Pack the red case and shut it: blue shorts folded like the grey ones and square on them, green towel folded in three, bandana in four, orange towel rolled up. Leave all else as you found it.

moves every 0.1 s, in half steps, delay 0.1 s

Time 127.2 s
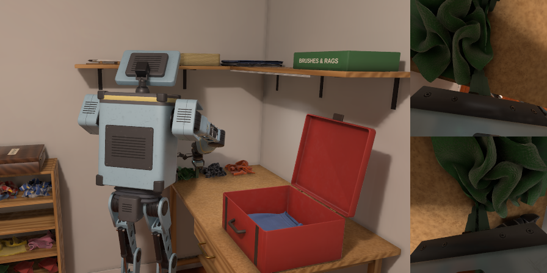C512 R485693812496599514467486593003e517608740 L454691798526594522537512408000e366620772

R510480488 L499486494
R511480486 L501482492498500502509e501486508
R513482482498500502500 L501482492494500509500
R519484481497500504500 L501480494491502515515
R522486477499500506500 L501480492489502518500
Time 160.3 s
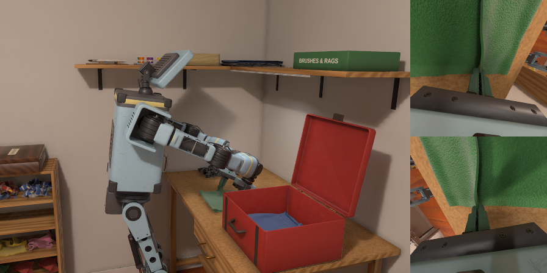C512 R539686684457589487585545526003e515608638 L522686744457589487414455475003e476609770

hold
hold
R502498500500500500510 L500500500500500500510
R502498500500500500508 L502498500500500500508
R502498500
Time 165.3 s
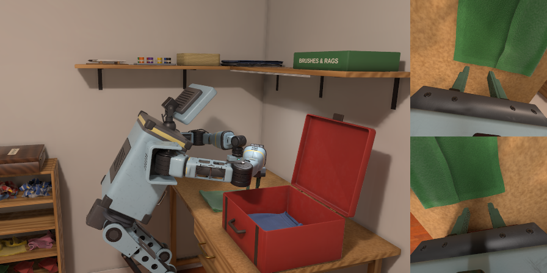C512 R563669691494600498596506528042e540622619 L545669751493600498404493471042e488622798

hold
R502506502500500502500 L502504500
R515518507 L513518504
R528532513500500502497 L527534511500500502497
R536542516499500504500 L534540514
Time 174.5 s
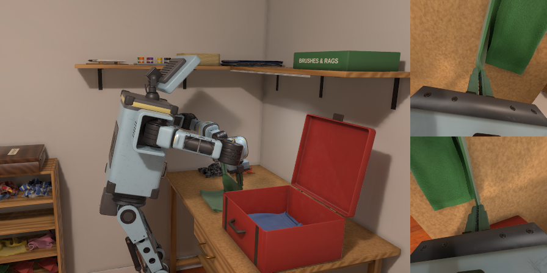C512 R546662689516599504595484528003e525595611 L529663747516599505405517472004e469594800

R500496500e483480505 L500496500500500498500e488480486
Re485486504 L500498500e492486488
R500496500 Le493488493
R502496500
hold
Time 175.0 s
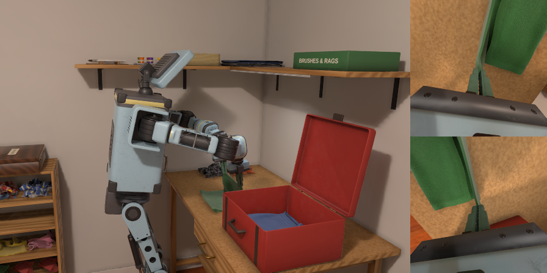C512 R546662689516599504595484528003e522592613 L529662747517599505405517472004e467591797

R500498500
hold
hold
hold
R485502495501502492500 L483502495503500492500
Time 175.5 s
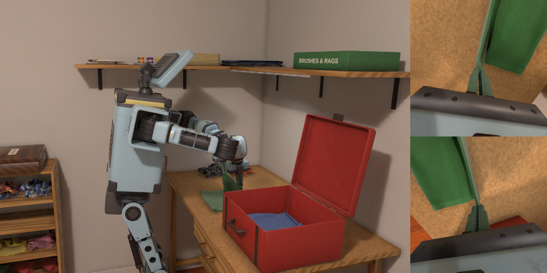C512 R546662689516599505595483528003e522592612 L529662747517599505405517473004e467591797

R467506490504502487500 L465506492504500487500
R458508487505500485500 L457506489505500485500
R460508487505500483500 L459506489505500485500
R462510487505500485500 L461508491504500487500
R462512487502500486500 L461510489504500487500
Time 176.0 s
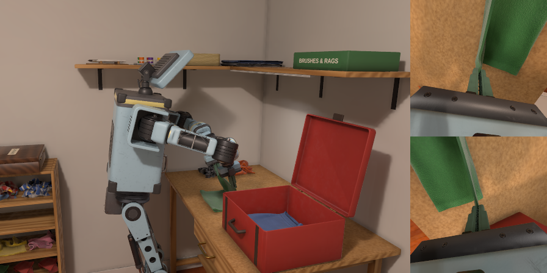C512 R536665686529595509592469526003e520595606 L519665744529595509409531474004e462593802

R465516490502500488500 L463516490504500489500
R469524491502500490500 L467524492503500492500
R471526491501500492500 L471526491501500492500
R471526491501500492500 L471526491501500492500
R469528491501500492500 L469528493503498492500
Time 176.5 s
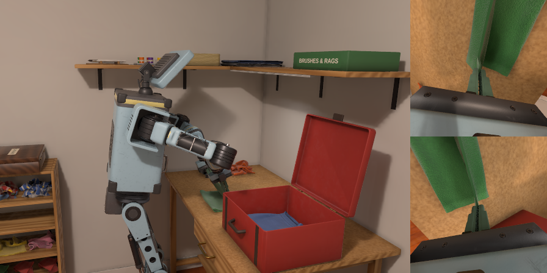C512 R526671683538592511588461525003e518600604 L509671741538592511412539475004e459599803

R471528491501500492500 L471528493503498492500
R475536492 L473534493e493518495
R479542494 L477540494
R481544495 L481544495
R481544495 L481544495
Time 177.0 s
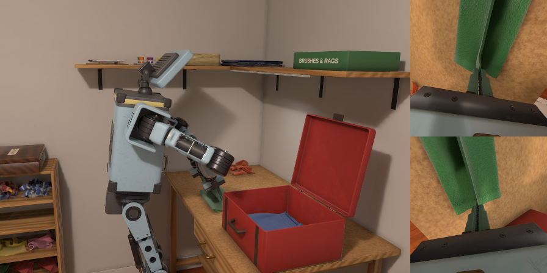C512 R520681681541591511587458525003e515607604 L502681739540591512413542474004e457606801

R489524496 L489524496
hold
hold
hold
R498504500500500500513 L498502500500500500511
R496506499 L496506499
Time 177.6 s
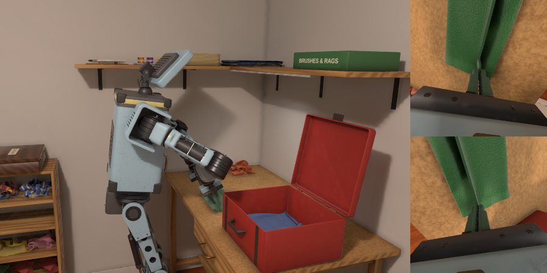C512 R518685681540591512587458525004e514609604 L501685739541591512413542474006e456608800

hold
hold
R500498500
R498496500500500500503 L498496500500500500504
R492488499499500504500 L492486499497500504500
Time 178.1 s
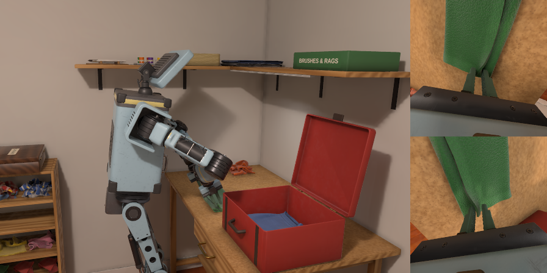C512 R517685680540591512587458525019e514610604 L500685738541591512413542475019e456609800

R487476496499500508503 L487476496496500510503
R483470495498500512500 L485472495498500512500
R483472495496500513519 L485472495498502512519
R488480498493500519500 L489478494495500519500
R493486503491500529524e514474511 L495484493491500529524
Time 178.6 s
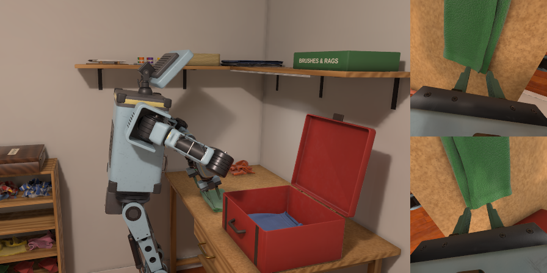C512 R513678679529595508591469526041e516605603 L496678737529595509409531473041e457604802

R495486507492500533500 L501486494490500533500
R497486508493502531500 L501488494491500531500e519476493
R497490504495500519500 L499492494495500519500
R498496502 L500496498
hold
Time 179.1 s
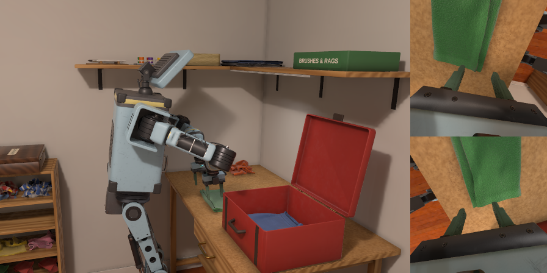C512 R512676680509600503596491528060e518601605 L496676736508600503404509472060e460600801

hold
R500516510 L506514491500500498500
R501532518500500498500 L513528482
R499538520501500496500 L516534478500500498500
R499534518 L516532480501500496500
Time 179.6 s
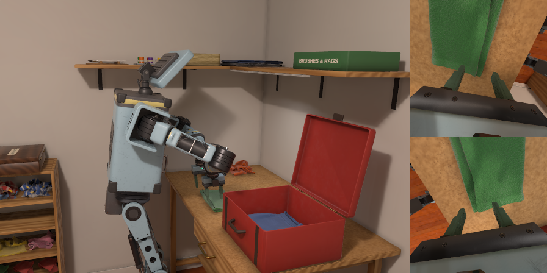C512 R512681684510599503596489528060e517605609 L499681733510599503404510472060e462603797

R500530512 L508530487
R499528504 L503528496
R502526500 L500526500
R500526498 L500526500
R500526500 L500526500
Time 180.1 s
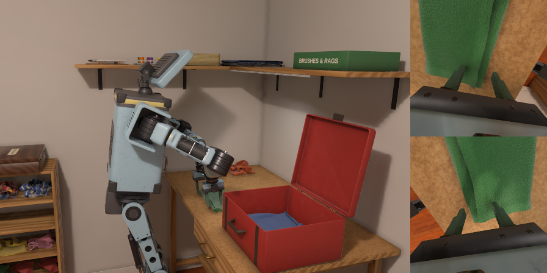C512 R512689685510599503596489528060e516609611 L500688731511599503405511472060e463607794

R500524500 L498524500
R500514500 L500514500
hold
hold
R502504500500500500497 L502502500500500500497
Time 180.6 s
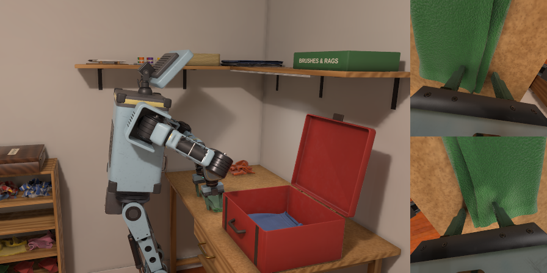C512 R512692685511599503595489528060e515610612 L500691731511599503405512472060e462609793

R502502500500500498500 L504502501500500498500
R502502502500500498495 L502502500500500498495
R504502501500500498492 L504502501500500498492
R502502500 L502502500
R502502500502500500494 L502502500500500500495
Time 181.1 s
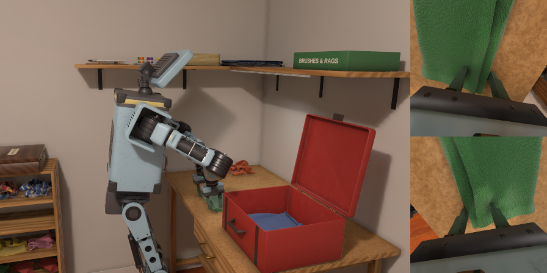C512 R513692685513599504595486528049e515611612 L501692731513599504405514472049e462609793

R504502501502500498500 L504502503500500498500
R502502500500500498496 L502502502500500498495
R502502500500500498500 L502502500500500498500
R502502500500500498496 L502502500500500498496
R504502501500500498500 L502502500502500498500
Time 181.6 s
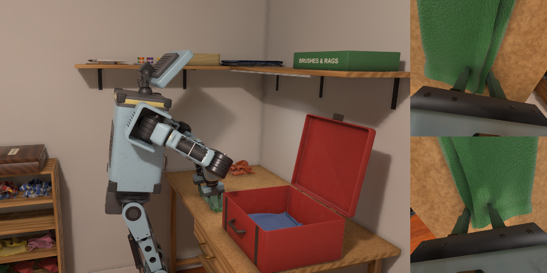C512 R514692686516599505595483527036e515611611 L502691732516599504405517472036e462609793

R502502500501500496495 L502502502503500496496
R504502501 L504502503501500496500
R502504500501500496496 L502502502501500496495
R502502500501500494500 L504502503501500496500
R502502500501500494496 L502504502501500496495
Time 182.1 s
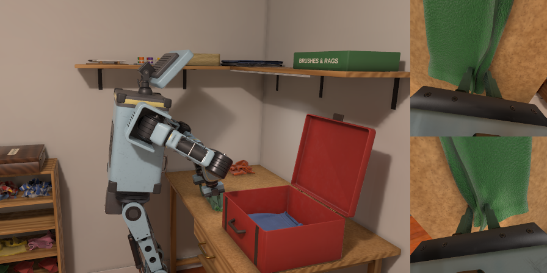C512 R515692686520598506594479527028e515611611 L503691732520598506406521473028e462610793

R504502501501500494500 L504502503503500494500
R502502500501500494495 L502504502503500492496
R504502501503500492500 L502504502503498492500
R502504500504500490496 L500504502503498492495
R504502501502500488500 L502504502504500489500
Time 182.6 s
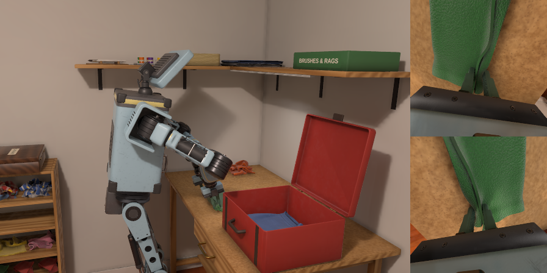C512 R516692686528596509592471526016e514612611 L504691732527596508408529473017e461610793

R502502498502500488492 L499504504504500489492
R504504499501500492492 L501504504501500492492
R502504498500502498495 L501506504500500498494
R502504498500500500495 L501506504502498500494
R502504498500500500495 L499506504502498502495
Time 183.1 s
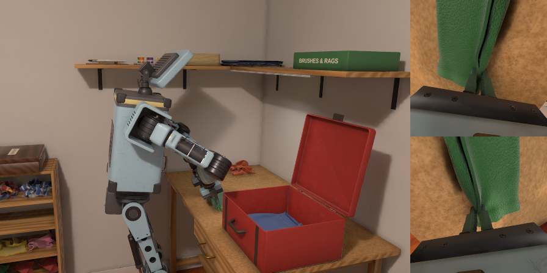C512 R516692687533594510590465526010e514613611 L504691732534594510410535474010e461611793

R502504498500500500495 L499506504500500502495
R502504498500500500495 L499506504500500502495
hold
hold
hold
R508486499498500500500 L501490504500498500500e506488503
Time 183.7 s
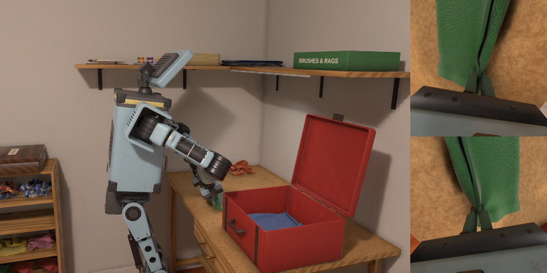C512 R517692687533594511590465526009e514613611 L504691732533594509410535474010e461611794

R514468502 L505472505500496500500
R518458503500498500500 L507464505
R518456503e515468496 L510460504
R520456503 L515458507500498502500
R526454504498500502500 L525454510499498504500
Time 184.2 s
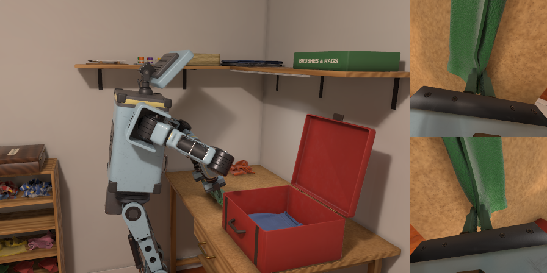C512 R521681688533594511590466527009e517606610 L507681733533594510410534473010e462606796

R530452505497500504500 L529452511
R530452505 L531452511501500504500
R528452505498502502500 L529452511
R530450505497502504500 L531450511499500504500
R534446506499502506500 L533446512499500506500
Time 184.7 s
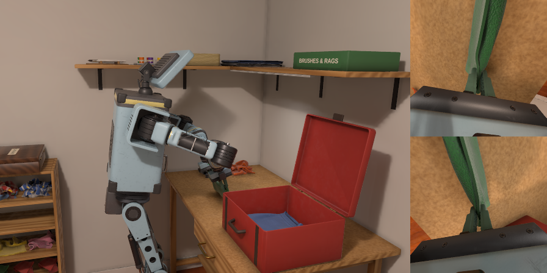C512 R529668690530595509591469527009e520598610 L515668735530595509409532473010e465597797

R537440506499502506500 L539442511499500506500e514458498
R540438505497500506500 L541440509499500506500
R538436502497500506500 L539438509499500506500
R527438494 L526438500
R516436487500502500500 L518434491502500500500
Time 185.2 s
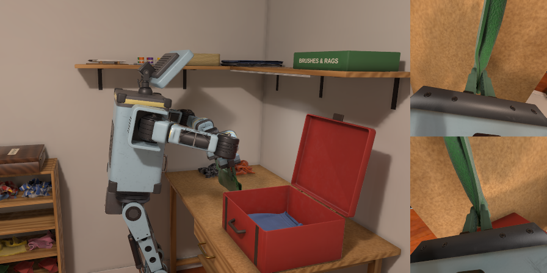C512 R538651691526596508592473527009e522588610 L525651737526596507408527473010e469587796

R512434480498502498500 L513434486502500498500
R514432480499500496500 L513434486503500496500
R513436482501500496500 L513436486503500496500
R513434482e499460480 L513434486e514460488
R514434480501502496500 L513434486503500496500e513458486
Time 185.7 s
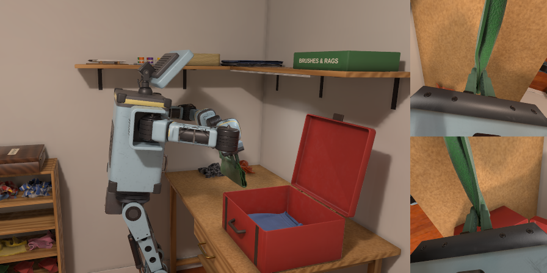C512 R542632687528595509592470526009e523578605 L528632732529595508408530473010e472578793

R512434480 L513434486
R511434482499500496500 L513434486501498496500
R513436482499500496500 L513434486501498496500
R513434482501500496500 L513436486503500496500
R513438482501500496500 L511438486
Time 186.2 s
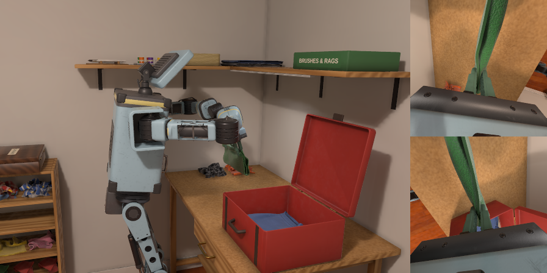C512 R545614682532594510591467526009e521569600 L531614728533594509410534474010e475569789

R508462487 L508462491
L502488498
hold
hold
R502498498
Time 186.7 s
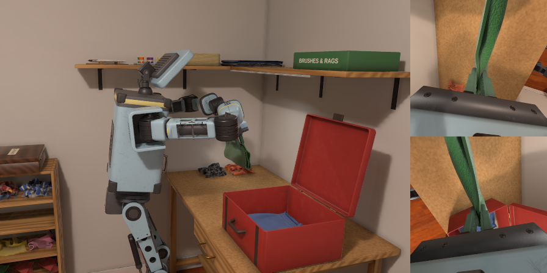C512 R546609681532594510590466526009e521567599 L532609727533594509410534474010e476566787

hold
B500499500
B501496500
B501492501
B501489501
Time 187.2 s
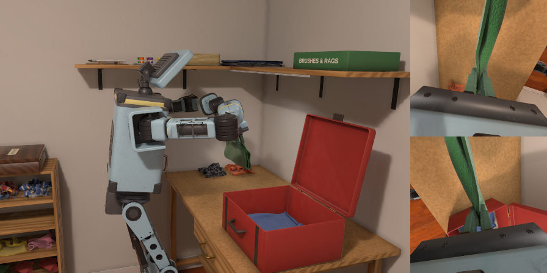C512 R546609680533594510590466526009e522567598 L533609726533594509410534474010e477566786

B502486501
B502483501
B502480502
B503477502
B503474502
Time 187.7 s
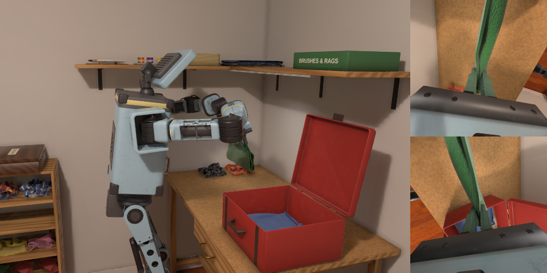C512 R550609671532594510590466527009e526567589 L537609717533594509410534473010e480566777

B503472502
B504470502
B504468502
B504466503
B504465503
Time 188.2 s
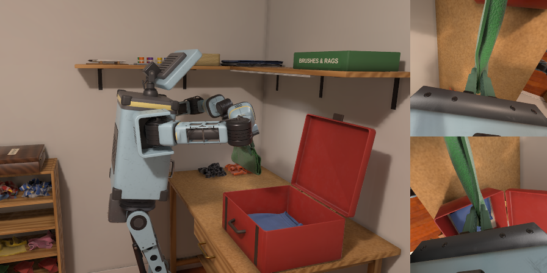C512 R557609656532594511590466527009e534567574 L543609702533594510410534473010e486566762

B504464503
B504463503
B505462503
B505461503
B505461503
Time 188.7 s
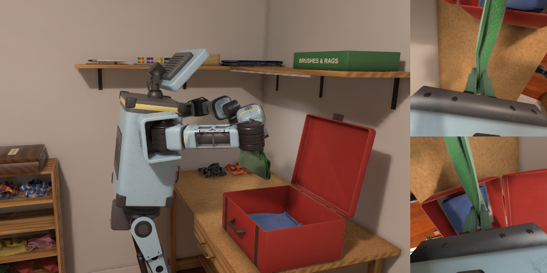C512 R566609639532594511590466528009e543567556 L551609684533594510410534472010e493566743

B504462503
B504463503
B504464503
B505465503
B504466502
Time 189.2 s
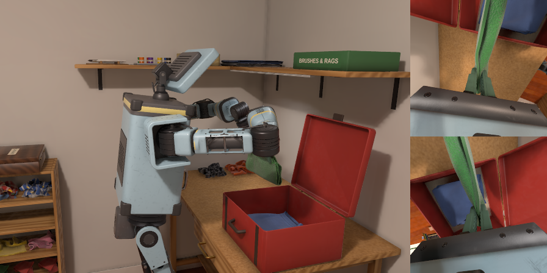C512 R575609621532594511589466529009e553567538 L559609666532594511411534471010e501566725

B504467502
B504470502
B503472503
B503475502
B503477502
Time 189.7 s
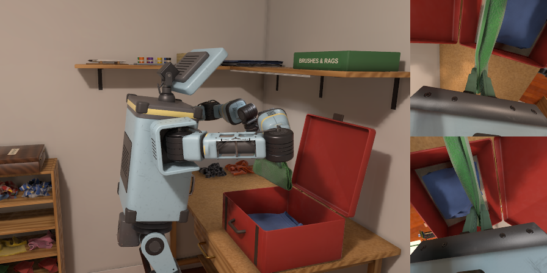C512 R582609607532594512589466530009e561567524 L566609652532594511411534470010e507566710

B503479502
B502482501
B501486501
B501489501
B501492501
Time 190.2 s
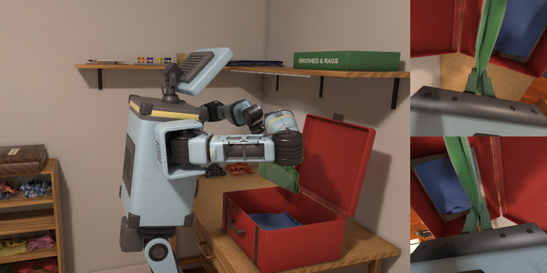C512 R586609599532594512589466530009e565567517 L570609644532594511411534469010e510566702

B501495500
hold
hold
hold
hold
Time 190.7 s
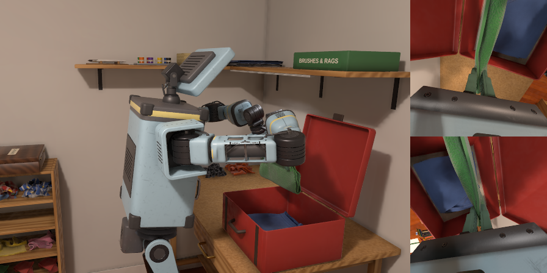C512 R586609599532594512589466530009e566567516 L570609644532594511411534469010e511566701

hold
R500500498500500500500 L500500498500500500500
R500500500 L500500500
hold
hold
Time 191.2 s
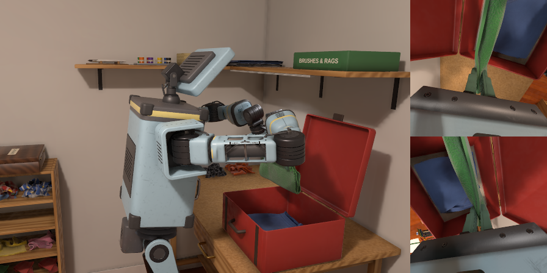C512 R586609599532594512589466530009e566567516 L570609643532594511411534470010e511566701

hold
hold
hold
hold
hold
R513510482 L513510484
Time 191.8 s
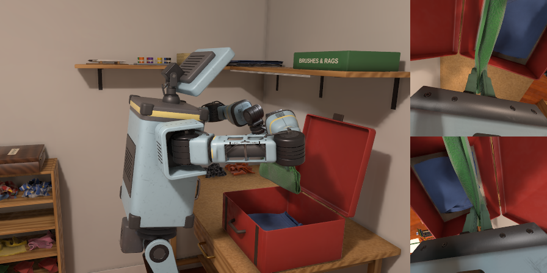C512 R586609599532594512589466530009e566567516 L570609643532594511411534470010e511566701

R526520464 L526520466
R532526457 L529524458
R532524457 L529524458
R531522459 L529524460
R531524459 L529524462
